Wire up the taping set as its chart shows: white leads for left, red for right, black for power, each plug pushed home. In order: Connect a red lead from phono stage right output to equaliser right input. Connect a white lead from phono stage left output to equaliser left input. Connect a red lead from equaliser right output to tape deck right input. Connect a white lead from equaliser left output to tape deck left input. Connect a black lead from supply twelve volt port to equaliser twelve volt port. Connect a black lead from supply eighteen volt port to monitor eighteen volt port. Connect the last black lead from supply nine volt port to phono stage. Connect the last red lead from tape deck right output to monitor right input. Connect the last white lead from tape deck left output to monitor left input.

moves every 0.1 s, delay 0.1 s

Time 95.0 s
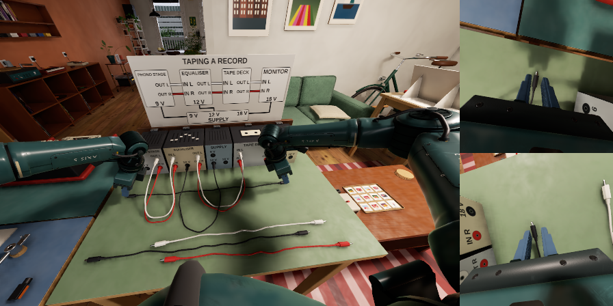C538 R555614353543590504510500401021e593541315 L408614336457590495488500599021e394540279

R500518504500498501500 L501517501
R500514502 L500513500
R500507500 L500507500
hold
hold
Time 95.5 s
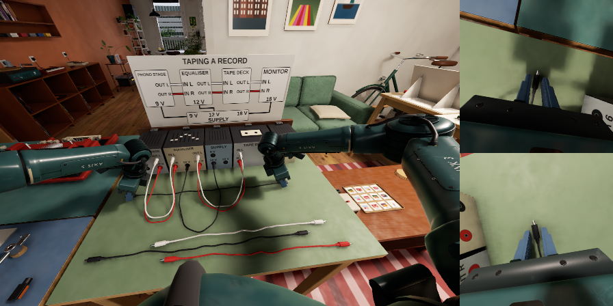C538 R555621354542590506512501401021e592544316 L408621336458590495486499599021e395543280

R500501500500500500479 L500502500500500499479
hold
hold
hold
hold
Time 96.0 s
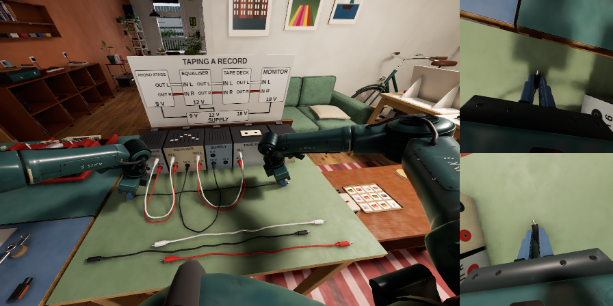C538 R554621354542590506512501401011e592544316 L408621336458591495486499599011e395543279

hold
R496488500 L505486498
R493475497 L509470495
R494465487 L509459485
R498462478e512480492 L507459472
